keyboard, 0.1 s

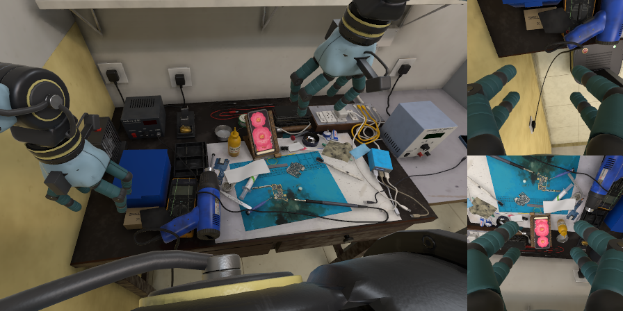R 170 268 359, -7 98 16, -96 -2 -27, 61, tips 19 -37 131, 19 40 131, -19 40 131, -19 -40 131. L -227 382 207, 0 100 -1, 100 0 -2, 62, tips 19 38 131, 19 -40 131, -19 -40 131, -19 40 132. Camera 653, 3 77 63, 100 -3 0

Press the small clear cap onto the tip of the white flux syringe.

R> d5 f22 w4 i1 q1 x20 thumb 0 4 0 index 0 -3 0 middle 0 -3 0 ring 0 3 0 L> d7 f18 w3 e2 x19 thumb 0 -5 0 index 0 3 0 middle 0 3 0 ring 0 -3 0
